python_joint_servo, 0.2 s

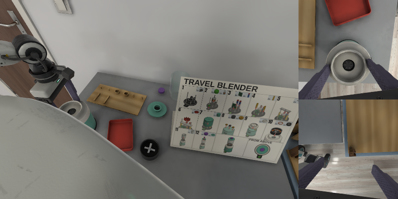R joints 42 92 -42 123 -89 90 22, 329 -410 964, 0 0 -100, 18 -98 0, 128. L joints 81 115 -96 124 -95 77 -50, 227 503 903, 0 0 -100, -86 -51 0, 99. Torso joints 393. Base. Head 36 49. Camera 133 46 1359, 53 39 -75, 59 -81 0
right.servo_j([0.734, 1.598, -0.728, 2.146, -1.549, 1.567, 0.381])
right.gripper.move(0.128)
left.servo_j([1.421, 2.010, -1.673, 2.166, -1.655, 1.342, -0.867])
left.gripper.move(0.099)
torso.move(0.393)
base.move(0.000, 0.000, 0.000)
head.move(0.630, 0.855)

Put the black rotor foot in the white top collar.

left.servo_j([1.459, 2.024, -1.640, 2.180, -1.631, 1.408, -0.870])
